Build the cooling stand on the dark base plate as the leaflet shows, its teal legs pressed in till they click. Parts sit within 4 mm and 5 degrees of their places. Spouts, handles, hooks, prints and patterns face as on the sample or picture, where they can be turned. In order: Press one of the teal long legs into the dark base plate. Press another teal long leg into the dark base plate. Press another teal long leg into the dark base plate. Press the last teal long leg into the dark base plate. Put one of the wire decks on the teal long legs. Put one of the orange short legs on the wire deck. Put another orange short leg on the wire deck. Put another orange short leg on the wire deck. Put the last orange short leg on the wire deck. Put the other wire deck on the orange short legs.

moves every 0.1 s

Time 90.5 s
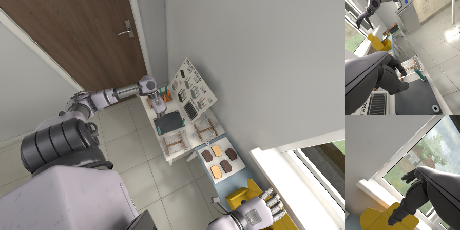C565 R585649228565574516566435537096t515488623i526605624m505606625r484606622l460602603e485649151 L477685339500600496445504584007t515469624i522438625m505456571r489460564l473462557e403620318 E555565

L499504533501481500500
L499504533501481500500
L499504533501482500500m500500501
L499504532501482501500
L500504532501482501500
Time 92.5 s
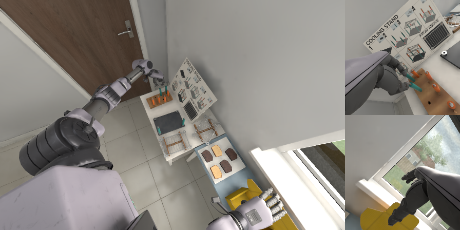C565 R585649228565574516566435537096t515488623i526605624m505606625r484606622l460602603e485649151 L476693406500600499405500468007t514469624i522438625m505457574r489460566l473462560e426622328 E555565

L500500504501498501500
hold
hold
hold
hold
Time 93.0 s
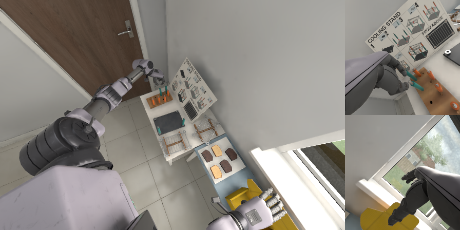C565 R585649228565574516566435537096t515488623i526605624m505606625r484606622l460602603e485649151 L476693407500600500406500467007t514469624i522438625m505457574r489460566l473462560e427622328 E555565

L500510500
L500520499
L501523498
L500519499
L499511500
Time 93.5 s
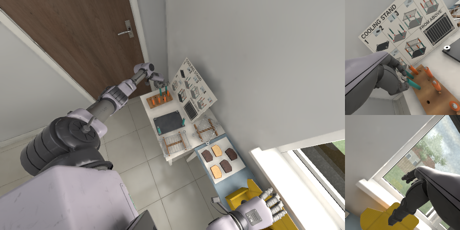C565 R585649228565574516566435537096t515488623i526605624m505606625r484606622l460602603e485649151 L475702407500600500406500467007t514469624i522438625m505457574r489460566l473462560e434623329 E555565

hold
hold
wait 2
L500500501t501498500
L500501501t501495500i500503501
hold
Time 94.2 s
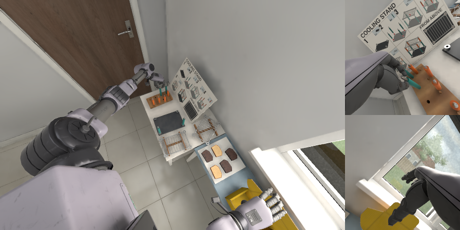C565 R585649228565574516566435537096t515488623i526605624m505606625r484606622l460602603e485649151 L475703407500600500406500467003t515466624i522439626m505457574r489460566l473462560e436623329 E555565

L500501500t500495500i500505500
Lt500495500i500507500
Lt500498499i500504499
Lt501494498i500508497m500500499r500500499l500500499
Lt501493497m500500497r500500497l500500497
Lt501491498i500508497
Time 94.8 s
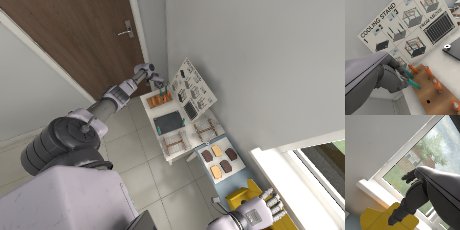C565 R585649228565574516566435537096t515488623i526605624m505606625r484606622l460602603e485649151 L475703407500600500406500467000t515464624i521444625m505456573r489460565l473462558e436623329 E555565

L500499500i500508497m500500497r500500497
L500488500t501491498i499509497m500500497r500500497l500500498
L500473500t501490497i499510497m500500497l500500498
L499459499500501500500t502489496i499511496m500500497r500500497l500500498
L499451496500504499500t503487496i499512495m500500497l500500498
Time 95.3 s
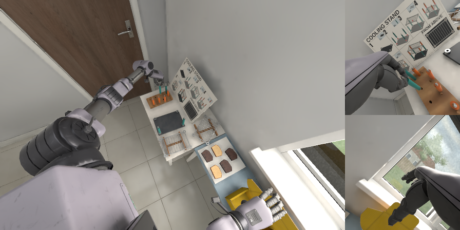C565 R585649228565575516566435537096t515488623i526605624m505606625r484606622l460602603e485649151 L475693407499600500406499467000t514462624i521446625m505456568r489460560l473462555e426622328 E555565

L498454489500510499500
L497463482499516500500t503487496i499513495m500500497r500499498l500499498
L497476479498519500500
L497485478498520499500
L496492478499519499500m500499498r500499499l500499499
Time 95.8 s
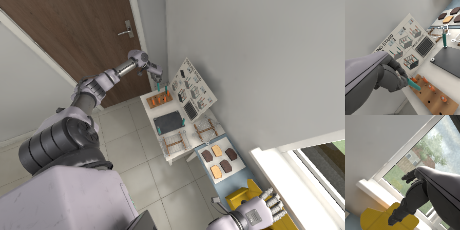C565 R585649228565574516566435537096t515488623i526605624m505606625r484606622l460602603e485649151 L474675398500600499400500494000t513462624i521446625m505456564r488459557l473461552e411612330 E555565

L496496478499519499500
L496499478499520499500
L496500479499520499500t504487496r500499499l500499499
L496501479499519500500
L496501478499519500500
